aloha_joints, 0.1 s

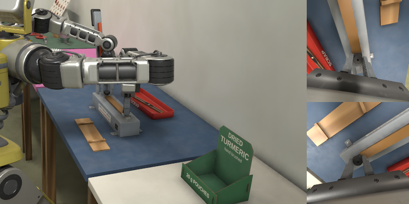R joints 99 56 -103 118 -88 83 -72, 386 -218 89, 0 0 -100, 73 68 0, 27. L joints 102 2 -112 69 110 -75 98, 492 -21 87, 0 0 -100, -60 80 0, 27. Torso joints 332. Base. Camera -693 -1089 640, 77 54 -35, 59 -80 8
[1.785, 0.043, -1.951, 1.204, 1.914, -1.317, 1.715, 0.25, 1.732, 0.982, -1.793, 2.059, -1.534, 1.449, -1.250, 0.24, 0.332, 0.000, 0.000, 0.000]

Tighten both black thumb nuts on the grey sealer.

[1.766, 0.051, -1.917, 1.205, 1.879, -1.339, 1.296, 0.38, 1.752, 0.979, -1.816, 2.060, -1.527, 1.439, -0.823, 0.38, 0.332, 0.000, 0.000, 0.000]
